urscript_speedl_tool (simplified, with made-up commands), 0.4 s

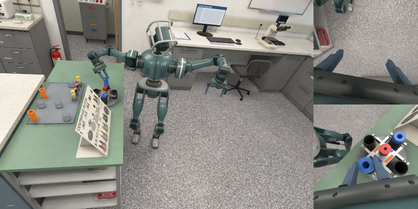R -326 862 1270, 54 79 -29, -47 0 -88, 38. L 536 749 1052, 0 100 0, 100 0 -9, 110. Base. Camera 1034, 9 65 75, 99 -13 0

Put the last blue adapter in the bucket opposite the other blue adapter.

right: speedl(in_tool([-0.057, 0.001, 0.071, 0.00, 0.00, 0.00]), a=5)
right: rq_move(189)
left: speedl(in_tool([0.000, 0.000, 0.000, 0.00, 0.00, 0.00]), a=5)
left: rq_move(0)
set_base([0.000, 0.000, 0.000])
